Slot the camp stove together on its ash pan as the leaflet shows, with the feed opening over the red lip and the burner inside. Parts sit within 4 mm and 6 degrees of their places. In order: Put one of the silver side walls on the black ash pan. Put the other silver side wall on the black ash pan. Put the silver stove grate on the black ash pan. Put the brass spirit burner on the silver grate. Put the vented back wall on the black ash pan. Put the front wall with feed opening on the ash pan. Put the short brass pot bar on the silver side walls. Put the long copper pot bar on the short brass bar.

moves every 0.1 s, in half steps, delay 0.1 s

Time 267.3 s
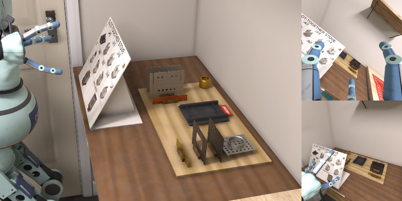C531 R428632547591507540540489409142t500418647i571541647m429541647e383556572

hold
R500494500e500494500
R502478499e498478499
R504466501e495462495
R504466501500500500500e493458490
R500478500e493470490
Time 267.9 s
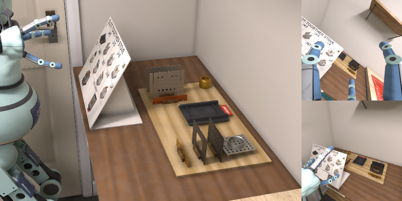C531 R428626548591507540540489409142t500418647i571541647m429541647e382549571

Re496488495
hold
hold
hold
hold
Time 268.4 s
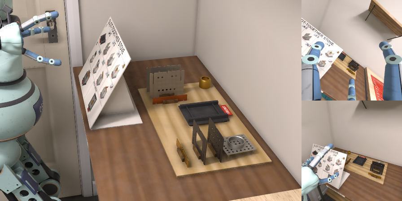C531 R428625547592507540540489409142t500418647i571541647m429541647e381548571

hold
B503496503
B507490508
B511484513
B515479517
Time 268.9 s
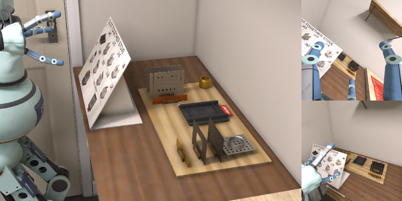C531 R432625545591507542542489410142t500418647i571541647m429541647e385548567

B518474520
B521471523
B523468526
B524467527
B524466527
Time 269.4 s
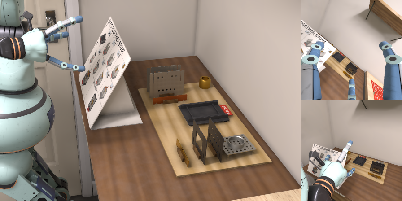C531 R452625534586507551551489415142t500418647i571541647m429541647e401548553

R498500500 B524467527
B522470525
B520473522
B517477519
B513482515
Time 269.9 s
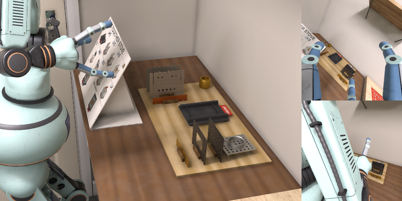C531 R469625527581507558558489419142t500418647i571541647m429541647e418548541

B508487510
B504493505
hold
hold
hold
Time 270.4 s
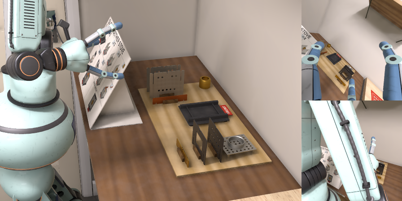C531 R472625526580507559560489420142t500418647i571541647m429541647e422548538

hold
hold
R502500508502496508500t500512500i490494500m510494500
R505500518507490516500
R507498526509486524500t500510499i491495499m509495499
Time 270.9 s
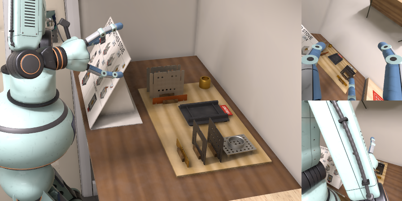C531 R473625528578510562563494422128t500428647i563536647m437536647e422548540

R508498530512482529500t500507499i491495499m509495499
R506498536512478537500t500506500i490495500m510495500
R504498542512476545500t500506500i490494500m510494500
R502498544511474551500t500506500i489494500m511494500
R498498542507476554500t500507500i490494500m510494500
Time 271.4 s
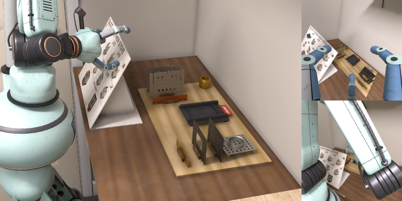C531 R474625539555528578573529438101t500438647i549528647m451528647e423546550

R496500536501478552500t500508500i490494500m510494500
R494500534497478552500t500508500i490494500m510494500
R494502530493480552500t500509500i490494500m510494500
R493504526489484551500t500509500i490494500m510494500
R495504522485486549500t500510500i490494500m510494500
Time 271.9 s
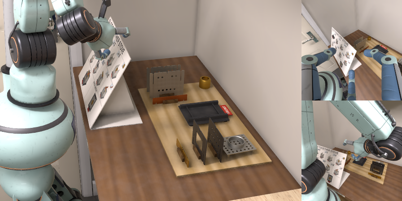C531 R471626549515553583558563449066t500452647i533519647m467519647e421546558

R495508520481486549500t500512500i489494500m511494500
R497510516474488545500t500512500i490494500m510494500
R503514512468490542500t500512500i495497500m505497500
R509518510464492538500t500512500i496498500m504498500
R512522507462494534500t500503500
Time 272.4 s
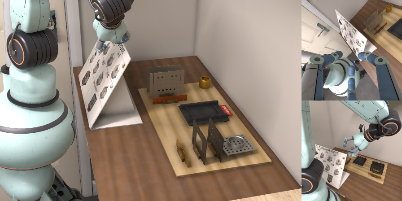C531 R471630552484572567538567437039t500469647i523513647m477513647e421546561

R520526507457496526500t500506498i489493496m511493496
R530530508453496521500t500505500i499499500m501500500
R543536514451498513500t500508498i493496497m508496497
R553544519450502505500t500502501i504503502m496503502
R564550531452504495500m496502501
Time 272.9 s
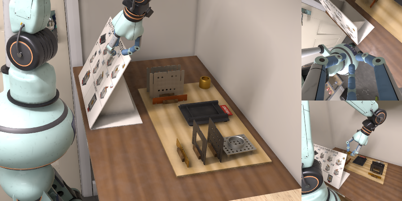C531 R481640555469590530529539413024t500477645i516509645m484509645e425546560

R570552540457504486500i505503502
R573552552465506480500
R571552560471506476500
R566550567479506473500
R562546573486506471500
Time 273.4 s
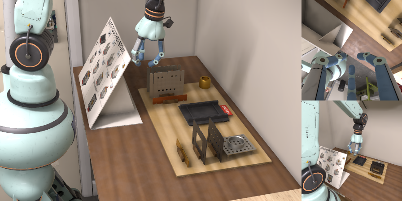C531 R501655569486599500529504404032t500476647i521512647m479512646e434548564

R554544579492504470500
R549542583496504472500
R543538588500504472500
R537536592505504474500
R529534595507504476500
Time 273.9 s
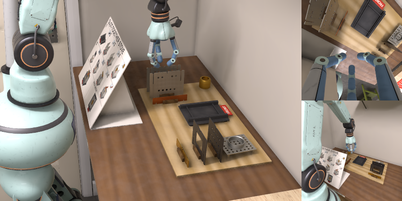C531 R515665593511599496524493403032t500476647i521512647m479512646e441551571

R523532597511504477500
R515530591513502479500
R511530584513500483500
R505534562511500487500
R502538542508502492500
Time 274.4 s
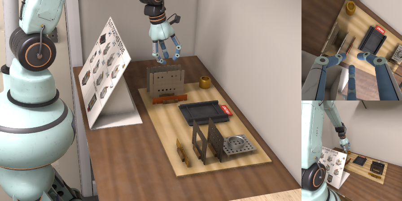C531 R519675619529596505522499402032t500476647i521512647m479512646e447555580

R501536520
R500532504502500498500
R500520498
hold
hold
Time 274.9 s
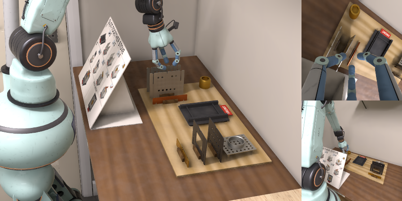C531 R519681620530595507522500402032t500476647i521512647m479512646e450557583

hold
hold
R498514506t500505500i495497500m504498500
R497530514502498500500
R497538514t500505500i495497500m504498500
R499536510t500505500i495497500m504497500
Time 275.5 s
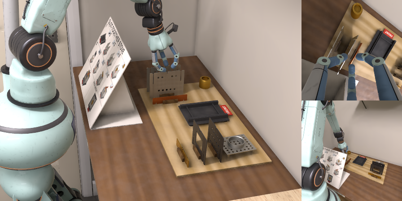C531 R519686622530595508523500403023t500480647i517510647m482510646e453560585

R498532508t500505500i495497500m504498500
R498528504t500505500i495497500m504497500
R500524502t500505500i495497499m504498500
R500518500t500505500i495497499m504498500
R500512500t500505500i495497500m504498500
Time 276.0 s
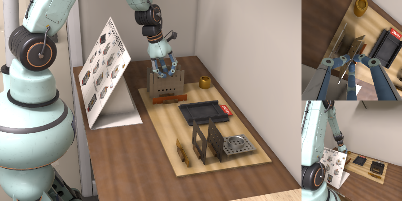C531 R519694623530595508523501403007t500489647i509505647m488507647e457563588

R500508500t500505500i496497500m504497500
Rt500500499i501500500m505497500
Rt500499499
Rm505497499
Rt500505498i495496497m504497497
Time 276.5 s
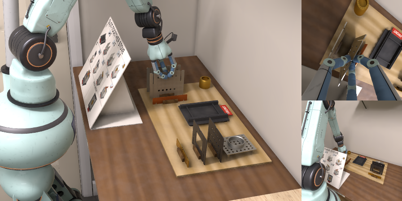C531 R519694624530595508523501403004t500488647i509505647m493505647e457564589

Rt500511496i488493494m510494493
Rt500515493i482490489m515491489
R500498500t500515492i483490489m516490488
R500486500
R502470498
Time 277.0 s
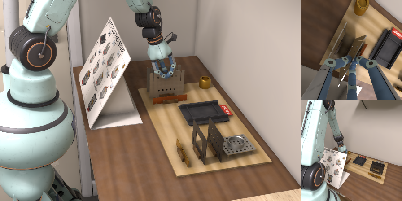C531 R519693624530595508523501403000t500491646i504504645m496504645e457563588

R509456487502500502500m513490490
R519450473
R538452454504498502500m514491489
R551460437
R558470429502500500500
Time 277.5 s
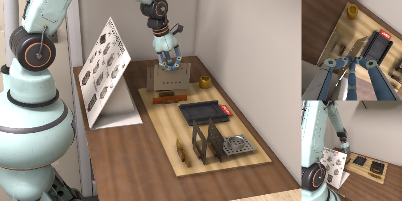C531 R526681614529595510523503403000t500491646i503504645m495504645e453558580

R560478427500500498500
R560486425498500496500
R562492425496500496500
R562496425494500500500
R562502427494500502500
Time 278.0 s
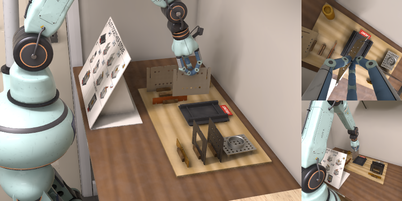C531 R543677593530595509523501403000t500491646i503504645m495504645e460561572

R558510431494500504500
R549518439496502506500
R538526454498502504500
R524532469498500502500
R511530485
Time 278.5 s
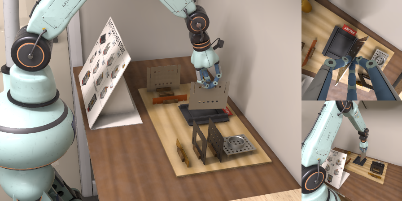C531 R556684577526596506523500403000t500491646i503504645m495504645e471568568

R504522496500500500500
R500512500
hold
hold
hold
hold
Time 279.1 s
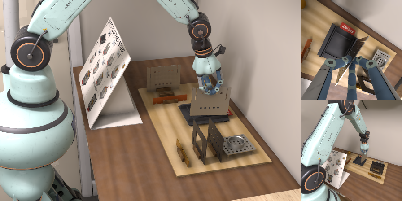C531 R556686577526596506523500403000t500491646i503504645m495504645e472570568

R500502500502494500500
R498506500506486500500
R498508500508486502500
R500510500504492502500
R500510500
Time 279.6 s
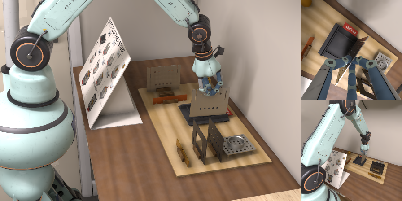C531 R556688577524596512531503405000t500491646i503504645m495504645e474571566

R502506502
R502502502
R500502498502500498500
R496504496504500494500
R494508496504500494500
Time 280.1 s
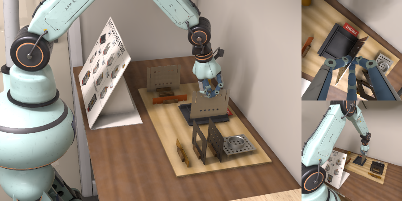C531 R556690577526596513531504405000t500491646i503504645m495504645e474571566

R496508496504500496500
R498510496506500498500
R500510498
R500508498
R500508500
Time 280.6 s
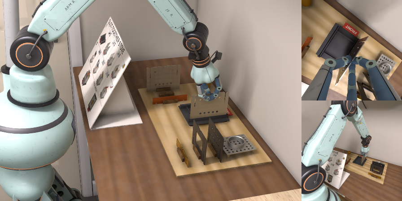C531 R555692576529595516532506405000t500491646i503504645m495504645e474571565

hold
R500500500
hold
hold
hold
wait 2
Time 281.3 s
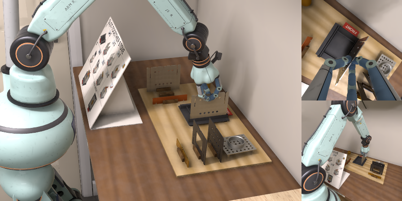C531 R555692576528595516532506405000t500491646i503504645m495504645e474571565

R500500500t500512494i488491492m513492492
R500498498t500505498i495496497m505497497
R502496496t500499500i501500500m499500500
R502492496t500497500i502501500m498501500
R500480498t500496499i504502499m496502499
R498470500t500487499i513507500m488507500
R492456508t500486500i514506501m487507501
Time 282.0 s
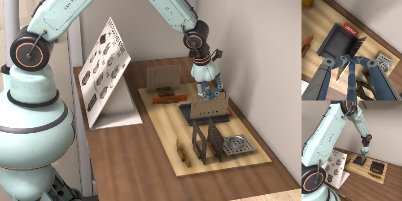C531 R555688576529595516532506405009t500485646i508507645m490506645e472569564

R485446523496502500500t500491500
R470446546494504498500i507502501
R456452567492504496500
R448464579494504496500
R444476583496504498500m499500500
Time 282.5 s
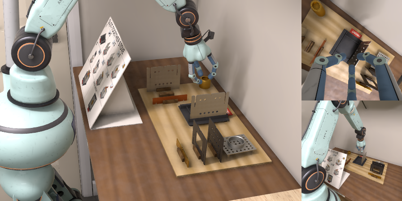C531 R546675590531594510529501404032t500476646i520512646m480512647e459560570

R445488585502504502500
R447494585506502504500
R445500585506502504500
R443504585506502504500
R445510585502502504500
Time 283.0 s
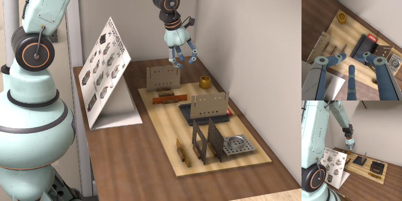C531 R530673614530595513526504404032t500475646i521512646m479512647e451557577

R446516583498504504500
R450522577496504502500
R454526571494504498500
R465532554
R476536537498502500500
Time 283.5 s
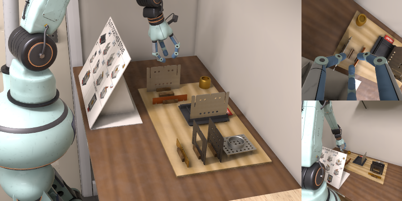C531 R517680634530595508523501403032t500476646i521512646m479512647e450559588

R489532517
R496526506
R498514500
R500504500
R500500500
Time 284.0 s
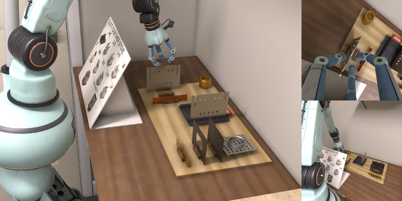C531 R516685636529595507523500403032t500476646i521512646m479512647e452562591

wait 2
R500510500t500504500i496498500m504498500
R500522498502498498500
R502528498t500504500i496498500m504498500
R500526500t500504500i496498500m504498500
R500522500t500504500i496498500m504498500
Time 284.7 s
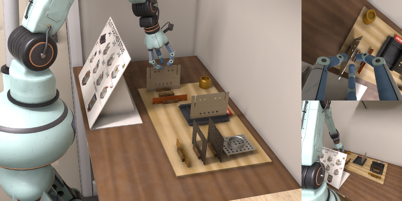C531 R516690636530595508524501403024t500480646i517510646m483510647e455564593

R500518500t500504500i496497500m504497500
R500516500t500504500i496497500m505497500
R500510500t500504500i496497500m505497500
R500506500t500504500i496498500m505497500
Rt500504500i495498500m505497500
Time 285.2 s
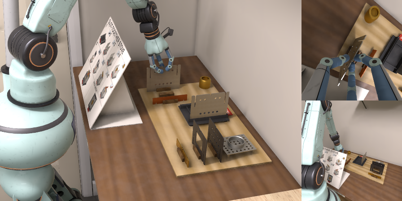C531 R516694636530595508524501403009t500487646i511506647m490506647e456566594

Rt500504501i495498500m505497500
Rt500504501i495497500m505497500
Rt500499500i495497500m501500499
Rt500506497i494496496m508495495
Rt500511493i488492490m514492490
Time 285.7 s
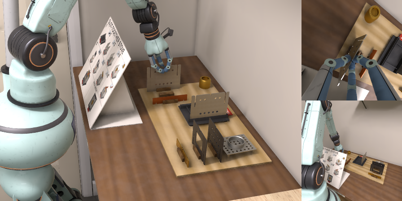C531 R516694636530595508524501403003t500488648i506504648m493504648e456566594

Rt500515491i483490486m519489486
R500498500t500514492i484490488m518490487
R500484500m516490489
R502468498
R509454489502500502500
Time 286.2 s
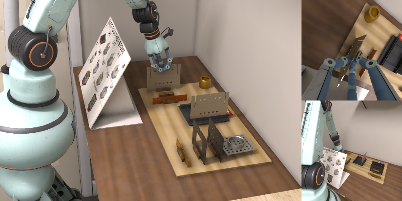C531 R516692636530595508524501403000t500491646i504503645m496503646e455564593

R523448477
R542450458506500502500
R557458441510498503500
R566470432506498502500
R570480432500500498500
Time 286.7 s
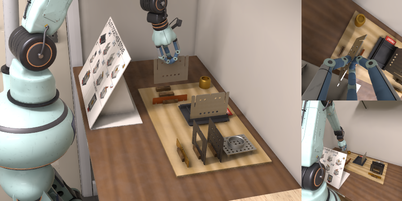C531 R526679625528595514524507403000t500491646i504503645m496503646e455560582

R568490432496502498500
R568496430492502498500
R565506434490500503500
R559516443490500507500
R544528458
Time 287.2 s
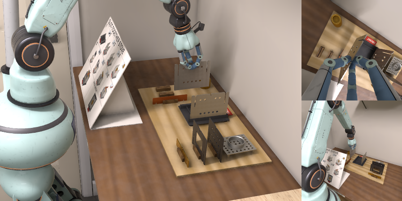C531 R545679606527596508524502403000t500491646i504503645m496503646e464565578

R529534472496502502500
R513532487
R504524496
R498512500
hold
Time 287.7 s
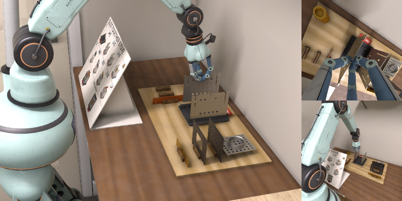C531 R550686601525597506523500403000t500491646i504503645m496503646e470570578

R500500500
hold
hold
hold
R500502500502498502500
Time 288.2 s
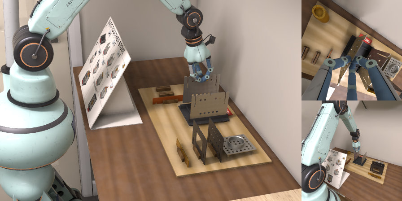C531 R550687601525597506523500403000t500491646i504503645m496503646e470570578

R500504498504498504500
R500508498504500506500
R500510500
R500510500
R502506500
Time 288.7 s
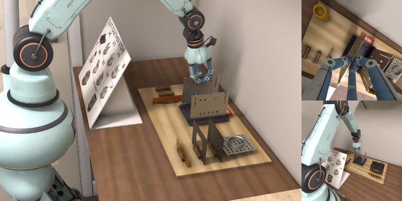C531 R550689601522597508523503403000t500491646i504503645m496503646e472571577

hold
R500502502500498496500
R496504502500498494500
R494506500498500494500
R494508502498500494500
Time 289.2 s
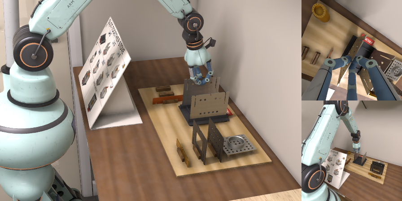C531 R550690601525597508524502403000t500491646i504503645m496503646e471571578

R494510502498500496500
R496510502498500498500
R500510502
R500508500
R500506500
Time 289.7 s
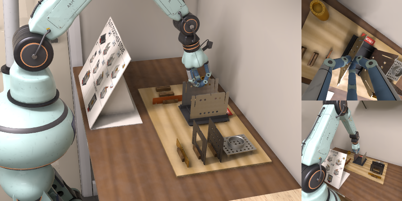C531 R549692601528596507524500403000t500491646i504503645m496503646e471571579

R500500500
hold
hold
hold
hold
hold
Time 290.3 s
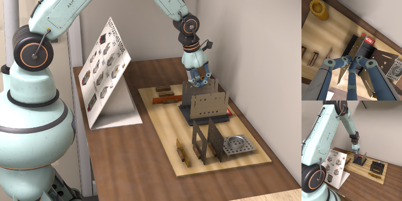C531 R549692601527596507524500403000t500491646i504503645m496503646e471571579

R500500502t500508496i491494494m510494493
R500498504t500501499i498499499m502499499
R500496506t500498500i502501500m498501500
R500490506t500496500i503501500m497501500
R500480504t500492500i508503500m491504500
R500470500t500481500i521509500m478510499
R507464482t500472501i535517499m466516498
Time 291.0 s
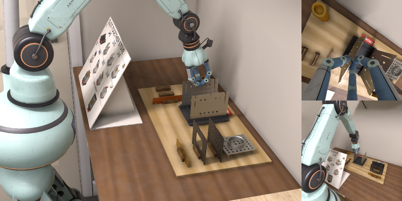C531 R549689602527596507524500403011t500484646i509508645m490508646e469569578

R518460459t500478500i528514499m474513499
R529468434498502500500t500488500i514508500m487507500
R538480416498502496500i502501501m498501501
R541490410498500492500
R541496408495500488500i498499501
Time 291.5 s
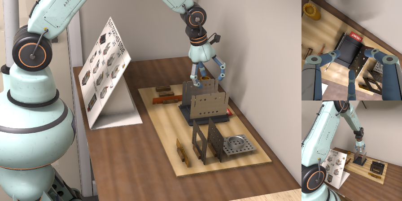C531 R556681586529595505523498403068t500459647i537521646m463521646e469568570

R541502408493502490500m501500500
R543506406494502492500
R543512406494502496500
R543516408494502500500
R543520408495500510500
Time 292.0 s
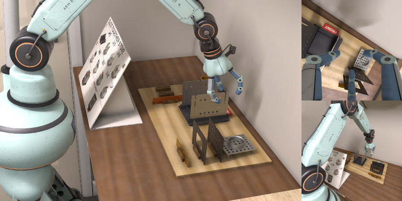C531 R568682560535594500522492403067t500459647i536521647m464521647e476573560

R543524412495500520500
R542528420498502528500
R538530430500502532500
R531534440502500530500
R525538451501500524500
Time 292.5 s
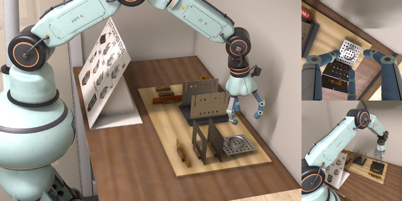C531 R578690537512599499523496403066t500459647i536521647m464521647e492596550

R518544463501500518500
R513546477501500510500
R507538490
R504526496
R500512500
